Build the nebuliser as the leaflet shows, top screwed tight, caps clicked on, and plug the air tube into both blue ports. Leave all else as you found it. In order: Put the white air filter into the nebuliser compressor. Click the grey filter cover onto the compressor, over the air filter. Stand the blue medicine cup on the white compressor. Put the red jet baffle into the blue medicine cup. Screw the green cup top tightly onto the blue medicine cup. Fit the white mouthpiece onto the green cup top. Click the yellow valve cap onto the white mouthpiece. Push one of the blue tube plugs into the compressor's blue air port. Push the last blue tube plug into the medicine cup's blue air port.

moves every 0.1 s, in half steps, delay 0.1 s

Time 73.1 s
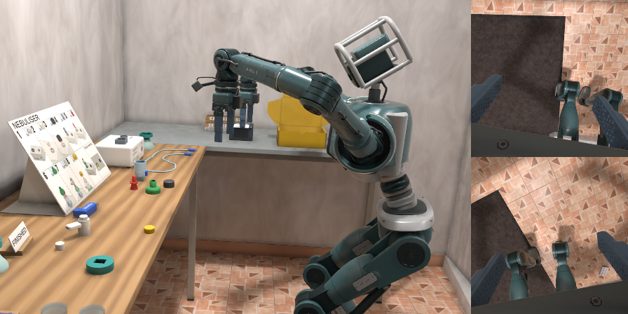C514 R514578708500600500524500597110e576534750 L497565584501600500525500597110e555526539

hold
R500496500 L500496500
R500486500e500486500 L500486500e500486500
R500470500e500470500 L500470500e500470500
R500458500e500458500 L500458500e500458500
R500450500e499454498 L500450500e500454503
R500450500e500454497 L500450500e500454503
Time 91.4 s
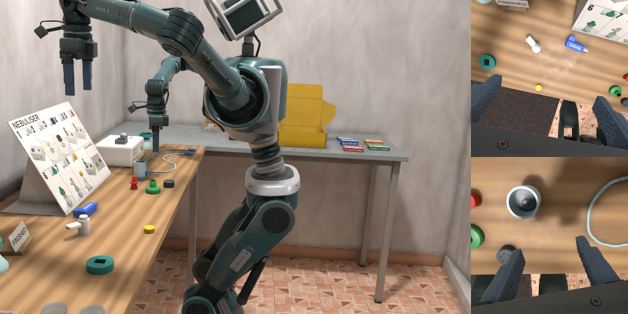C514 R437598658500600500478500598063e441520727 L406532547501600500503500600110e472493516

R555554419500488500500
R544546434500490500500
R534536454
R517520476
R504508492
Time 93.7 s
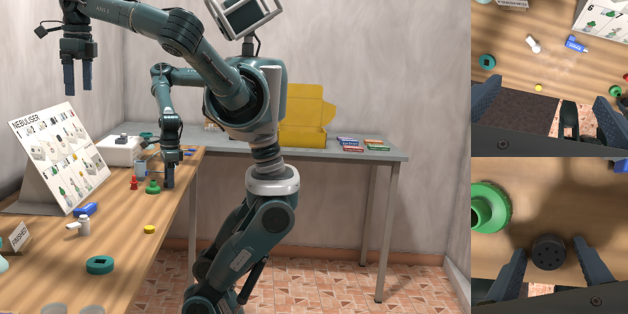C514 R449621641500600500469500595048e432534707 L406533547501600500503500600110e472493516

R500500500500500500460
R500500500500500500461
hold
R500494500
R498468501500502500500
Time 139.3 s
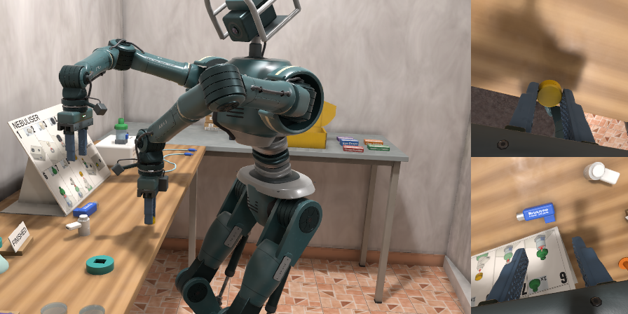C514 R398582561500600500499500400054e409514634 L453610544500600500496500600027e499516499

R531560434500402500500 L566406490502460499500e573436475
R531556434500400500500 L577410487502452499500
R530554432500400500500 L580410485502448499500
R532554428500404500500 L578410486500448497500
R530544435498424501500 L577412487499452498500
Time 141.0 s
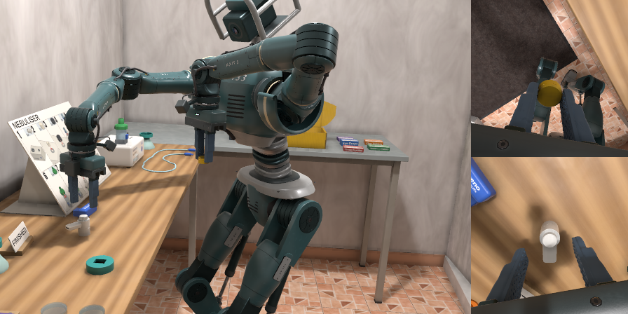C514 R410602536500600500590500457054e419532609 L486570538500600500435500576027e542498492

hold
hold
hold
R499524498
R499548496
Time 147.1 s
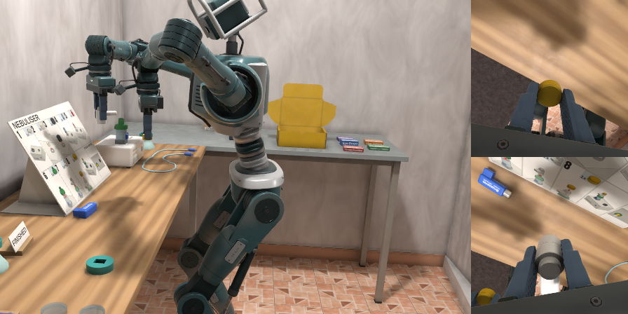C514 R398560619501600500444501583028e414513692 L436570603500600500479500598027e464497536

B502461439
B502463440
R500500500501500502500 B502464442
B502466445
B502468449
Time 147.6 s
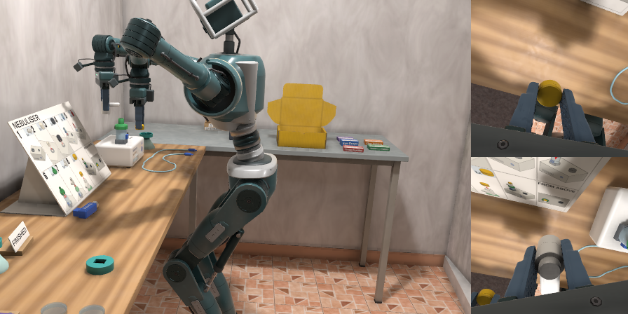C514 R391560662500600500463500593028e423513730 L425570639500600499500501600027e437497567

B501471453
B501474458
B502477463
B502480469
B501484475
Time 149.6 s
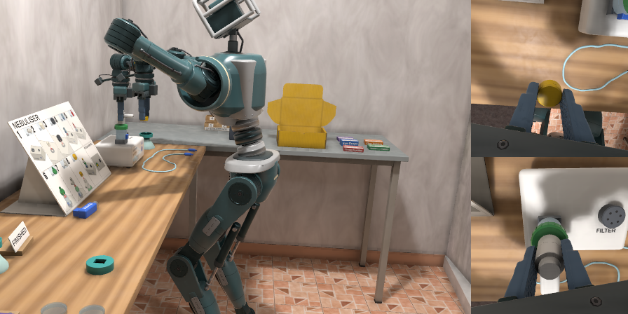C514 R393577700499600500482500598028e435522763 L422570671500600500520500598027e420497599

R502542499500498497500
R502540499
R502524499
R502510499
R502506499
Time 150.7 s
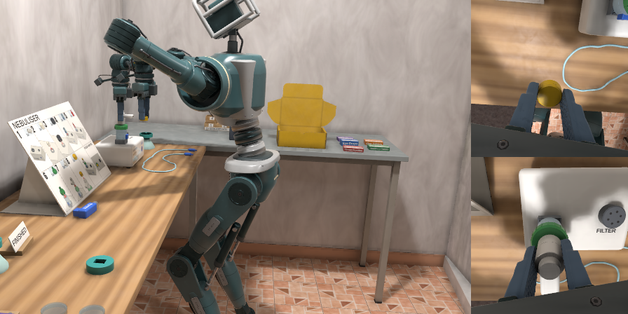C514 R393578700500600500481500598035e435522763 L422570671500600500520500598027e420497598

R500492500
R500464500
R502438503499504498500
R523430518500526500500
R547438538500552500500
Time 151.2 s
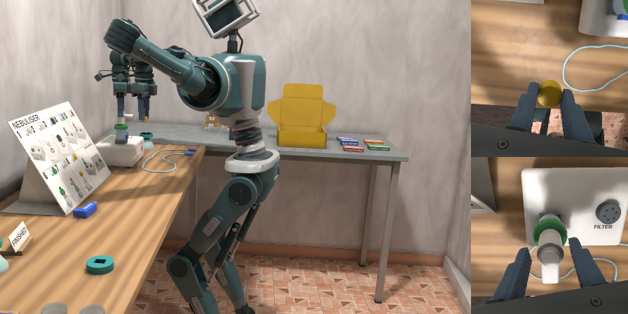C514 R394569701500600500484500599046e437517765 L422570671500600500520500598027e420497598

R569472556500578500500
R581506565499594498500e538480591
R583522566499602498500e544482589
R579518564499606498500
R576512559499606498500
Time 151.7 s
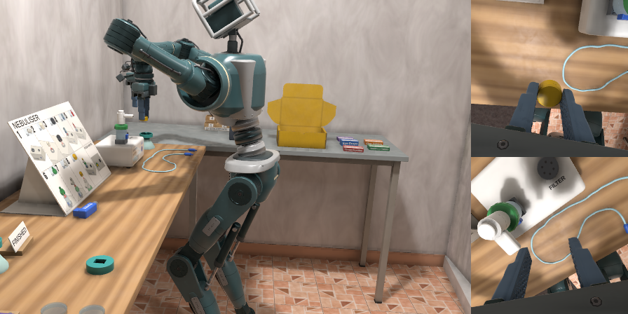C514 R413566716499600500558501581046e447511787 L422570671500600500520500598027e420497598

R573510558500606497500 L497498502500496500500
R567518553500606497500e549484556 L483486517500480500500
R560532550502606499500e547488550 L467472536500460500500
R555546547500604500500e543498543 L451466552500436500500
R552556542499604498500e538508539 L444470559500418500500
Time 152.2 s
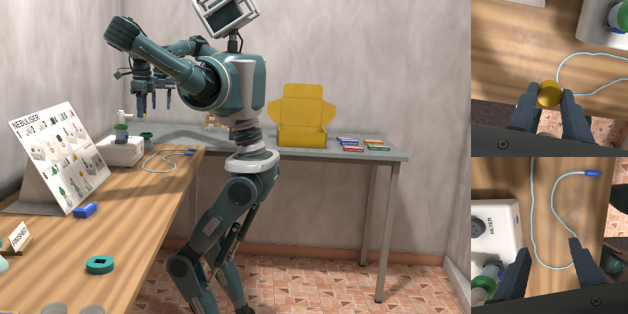C514 R431572731500600500600500498046e460508802 L417566676500600499499501600027e419493605

R547564538499606498500e531514534 L440476560501408502500
R544572535500606500500e524518527 L440482560501406502500
R544578535500604500500 L439488563503408500500
R545584536500604500500 L439494563503412500500
R544592538500602500500 L446496555501432502500e492486565
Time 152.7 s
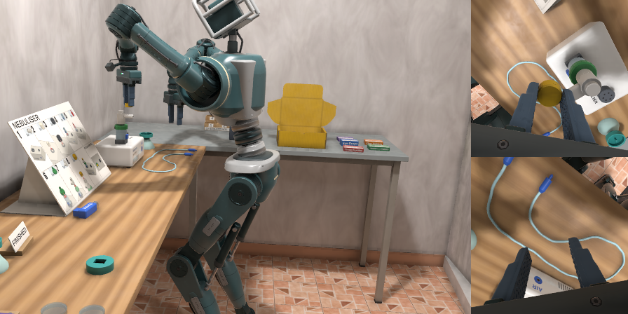C514 R443590741500600500556500417046e467514810 L401561693500600500425500566027e415486624

R543596536500594500500 L458498544501454502500e494492553
R538584529500574500500 L477498526501476502500e496498530
R528564522500550500500 Le499500508
R515534511502524499500
R505510504502508499500
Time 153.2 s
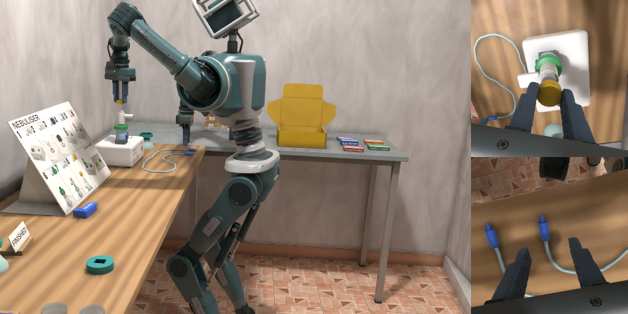C514 R452611749500600500493500400046e471526815 L393561701500600500409500541027e415485631

hold
hold
L501522502
L501540502
L501546502
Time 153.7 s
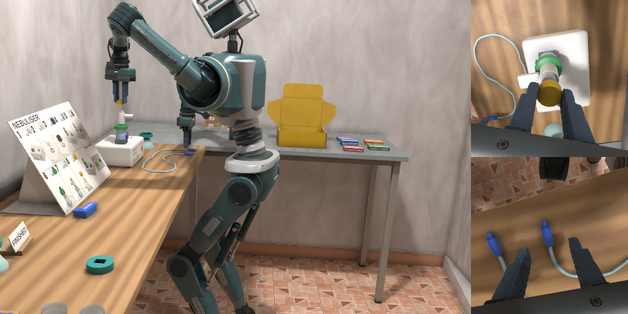C514 R453612749500600500491500400046e470526815 L394564701500600500409500541027e413486632

L500536503
L500530500
L500526500
L500532500e494506509
L499540498e494508512
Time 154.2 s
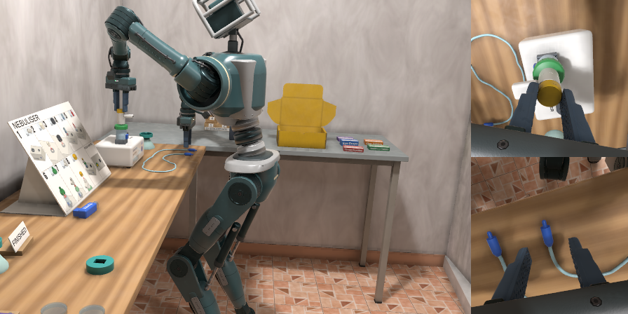C514 R453611749500600500492500400046e470526815 L394570701499600500409499541027e412488633

L499542498
L500536497
L500516497
L500500497
L499496498
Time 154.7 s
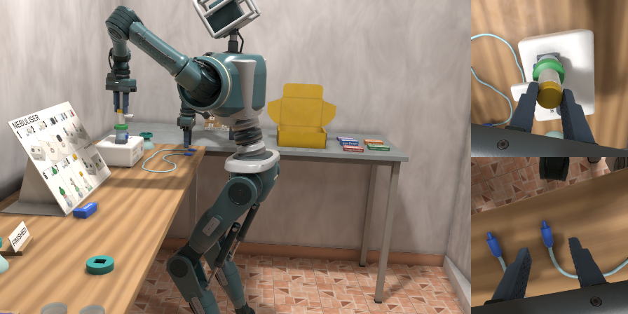C514 R453612749500600500491500400046e470526815 L394571701499600500409499541027e412488633

hold
hold
hold
R501524502500502500492
R502546503
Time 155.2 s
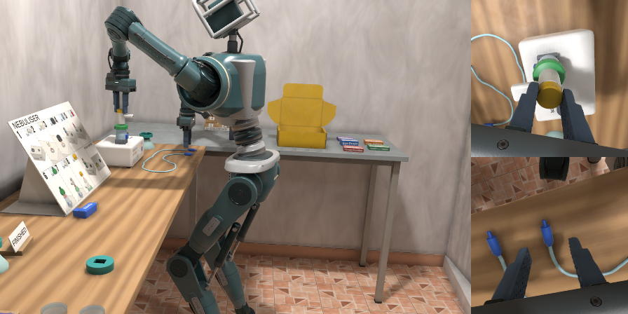C514 R453613749500600500491500400042e470527815 L394571701500600501409500541027e412488633

R502552503500502500500
R501542502
R500524500
hold
hold
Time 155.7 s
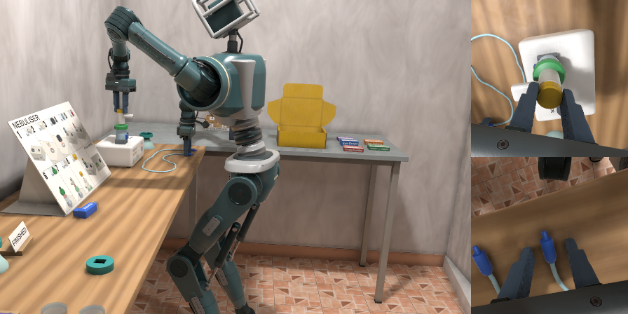C514 R453622749500600500490500400038e469533815 L394571701500600500409500541027e412488633

hold
L500500500500500500500
hold
hold
hold
R500500500500500500462 L500500500500500500518
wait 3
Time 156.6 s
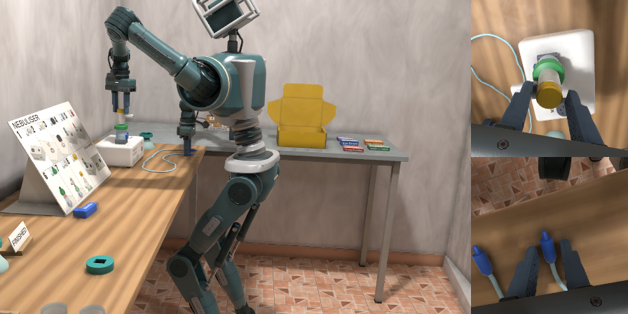C514 R453622749500600500490500400018e469533815 L394571701500600501409499541045e412488633

hold
hold
R500488500500496500500
R500460500500484500500 L500496500
R494440495500462500500 L502494499
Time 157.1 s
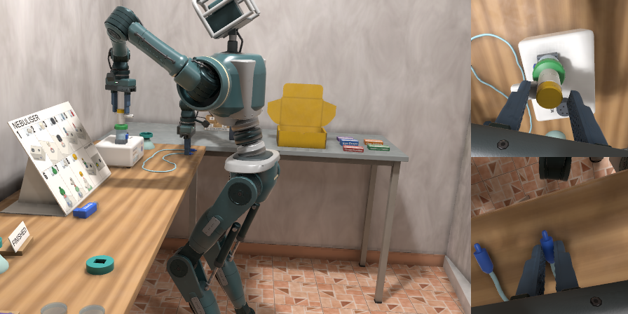C514 R453618749500600500495500400012e470531815 L394571701500600501409500541045e412488633

R481446484500428500500 L500494500
R470466475500402500500e467456474 L498488501
R464490469500394500500 L497464502499502498500
R464502469500392500500 L491446519498504501500
R466506470500392500500 L471450552498508501500
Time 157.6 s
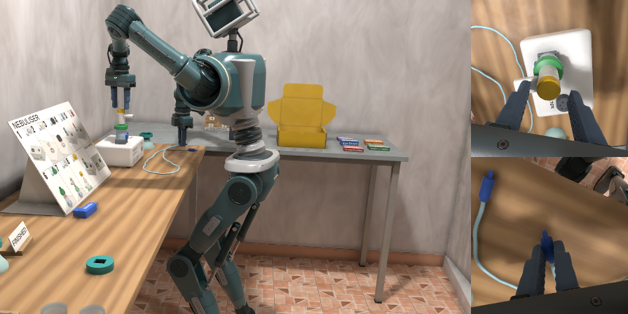C514 R446611743500600500570500429012e462522808 L393563702500600500410500543045e413486634

R468504471500392500500e463490462 L458480579500514500500
R468502471500390500500e466486463 L456530583500516500500
R466500473500390500500e470488465 L462572571500518500500
R468500471499392498500e472492468 L468596555500518500500
R469502473499392498500e474496467 L474608543500518500500
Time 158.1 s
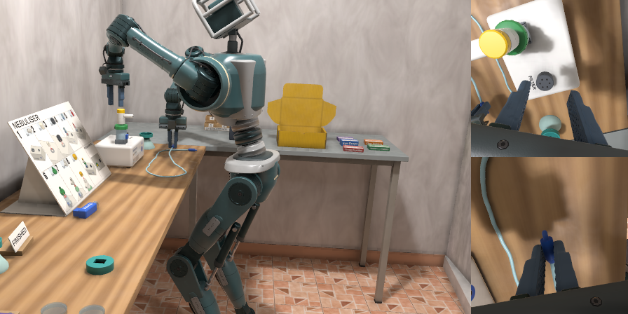C514 R437611735500600500598500520012e453519799 L383572721500600499417501555045e407497653

R468502471498392501500 L480612534501516502500
R466500470498392501500 L485602528501514502500e484562540
R462500468500390500500 L489582520501510502500e490548531
R461500466501394502500 L492558513501506502500e495534521
R459502463501404502500 L495530503e497518510
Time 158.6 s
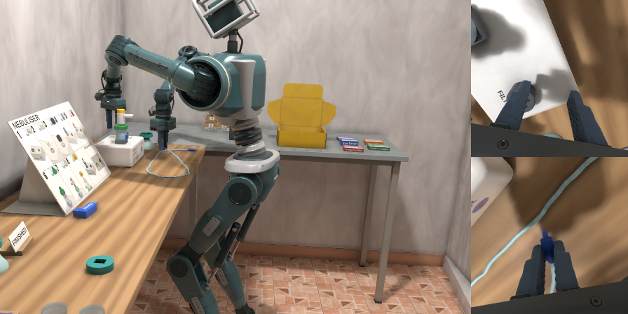C514 R427612727500600500537500593012e446520790 L379596728500600500423500564045e403512663

R462500468500424500500 Le500502503
R478500483500458500500 L499510498500500500500
hold
R500502500
hold
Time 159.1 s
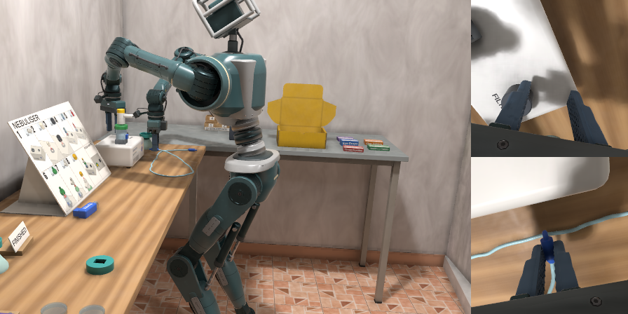C514 R423612723500600500503500600012e443521786 L379596728501600500423501564045e404512664

hold
hold
L500502500501500502463
L500496500
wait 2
L499498498
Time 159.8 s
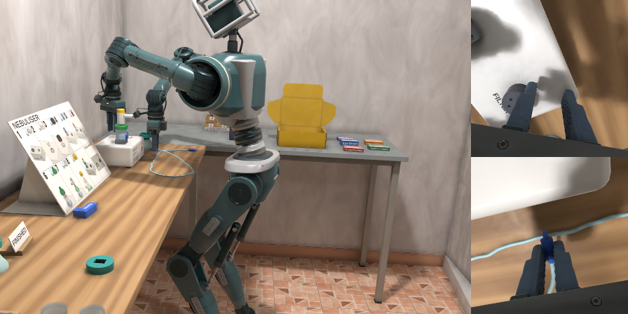C514 R423612723500600500503500600012e443521786 L379596728500600500423500564022e404511663

hold
hold
hold
R485502513500498497500 L500514500e494516499
R469504522501498494500 L500530500e490532500
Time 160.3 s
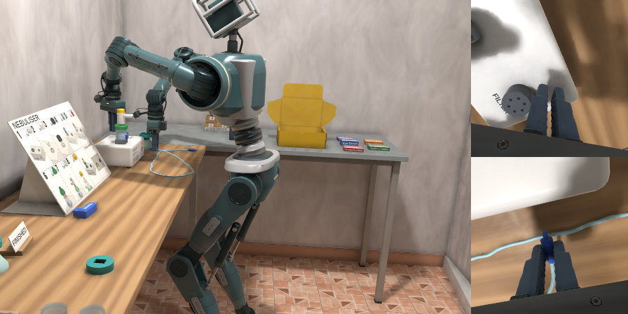C514 R422612723500600500503500600012e444521786 L379595728500600500423500564006e403512663

R465506520499500496500 L500538500e491532501
R470502509 L500534500
R475500503 L500534500
R478500501 L502542499
R481504501 L502544499
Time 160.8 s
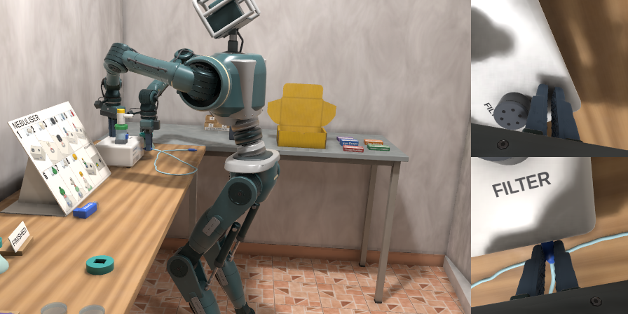C514 R415612726502600500503500600012e443523786 L378601728499600501423499564007e402517663

R478502501500500503500
R474502501
R471504501499500506500 L502544499499500498500
R472504502
hold
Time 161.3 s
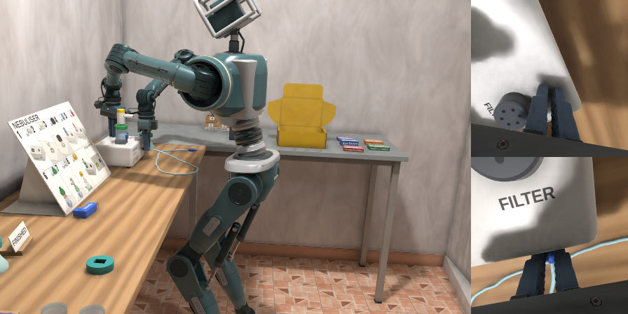C514 R413612726502600500503500600012e443524785 L378601728500600500423500564007e402518663

hold
R468500503500500507500 L504544499
R462496505500500510500 L507544500
R455494505499500513500 L509544499
R450494506 L512544499
R452494505499502513500
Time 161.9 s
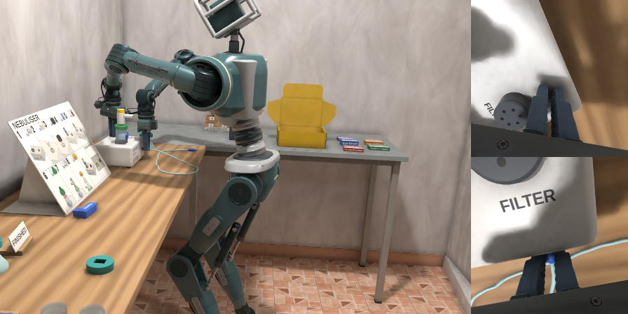C514 R412612726502600500502500600012e443524785 L378601728499600501423499564006e402517663

R462494505 L509542499
R480498502499502506500 L507524500
R496500501498500501500 L503508500
R500502500500500500500 L502504499
hold
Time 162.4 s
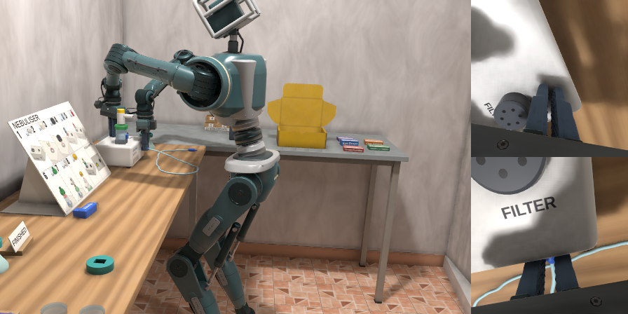C514 R412612726502600500503500600012e443524786 L378601728500600500423500564006e402517663

hold
R500500500500500500526
L502498499
L502472499
R504494499 L502436496
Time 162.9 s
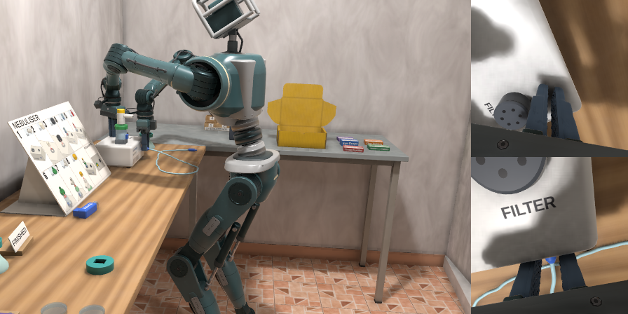C514 R412612726502600500503500600030e443524786 L379600728500600500423500564006e402516662

R514472500500506500500 L506404491e511442477
R527450503500516500500 L512388482e516430471
R540444518500548500500 L514380475e518432463
R549452534500580500500 L518382470e518438460
R546470548500596500500 L523388459e521440451
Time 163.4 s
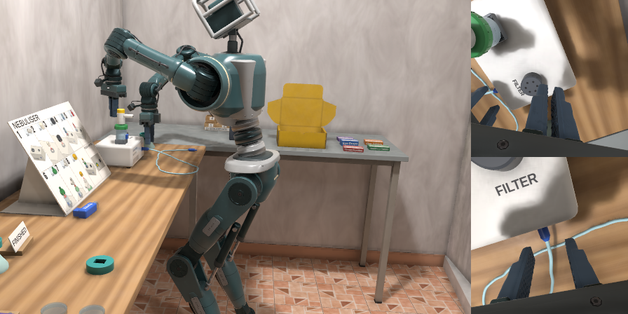C514 R419602729502600500527500596038e449515792 L381573724500600500423500564006e406499653

R543488553500600500500e545472546 L531404446e522446438
R539498551500602500500e544478542 L538452426e517462420
R537500545500600500500e541484537 L546504413e511480409
R537500542500600500500e541490537 L542532424
R537500542500600500500e543490536 L531536446
